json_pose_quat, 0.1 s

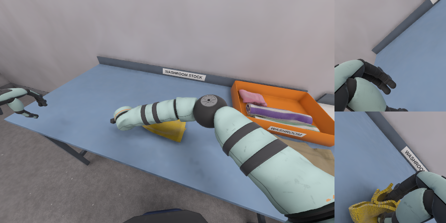R 600 82 830, 23 -7 -97, 93 -29 24, 16, tips 10 28 105, 18 45 104, 4 67 105. L 500 403 1013, 18 0 -98, -98 1 -18, 36, tips 13 -15 105, 17 -63 105, 3 -63 105. Base. Head -6 34. Camera 190 -6 1296, 68 -8 -73, -10 -100 2
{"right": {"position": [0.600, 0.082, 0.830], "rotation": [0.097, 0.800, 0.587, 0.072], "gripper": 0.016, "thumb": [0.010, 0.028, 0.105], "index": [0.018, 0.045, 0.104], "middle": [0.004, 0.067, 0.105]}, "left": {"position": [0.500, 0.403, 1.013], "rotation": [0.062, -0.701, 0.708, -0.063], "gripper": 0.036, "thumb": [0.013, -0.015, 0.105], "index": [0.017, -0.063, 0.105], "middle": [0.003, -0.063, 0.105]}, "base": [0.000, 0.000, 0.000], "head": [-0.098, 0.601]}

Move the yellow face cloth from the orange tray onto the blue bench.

{"right": {"position": [0.599, 0.081, 0.831], "gripper": 0.001, "thumb": [0.013, 0.032, 0.104], "index": [0.018, 0.042, 0.103]}, "left": {"index": [0.017, -0.064, 0.105]}}
